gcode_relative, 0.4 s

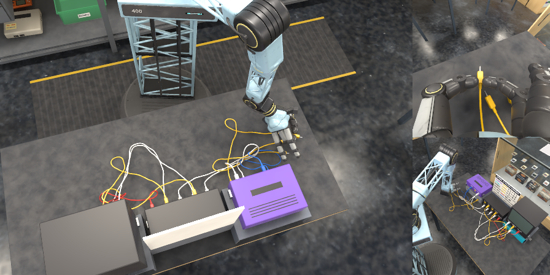R 477 597 38, 31 72 -63, 95 -29 14, 6, tips 0 -17 158, 30 106 171, 0 12 160, -30 112 167. Base. Camera 1095 138 1374, -41 5 -91, 0 100 6

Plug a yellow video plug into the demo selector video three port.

G91 G1 X-0.2 Y-0.3 Z9.9 A0.0 B0.0 C0.0 S0.0
M100 (thumb) 0.0 -6.9 5.1
M100 (index) 0.0 -6.1 3.4
M100 (middle) 0.0 11.0 9.3
M100 (ring) 0.0 -9.3 5.0
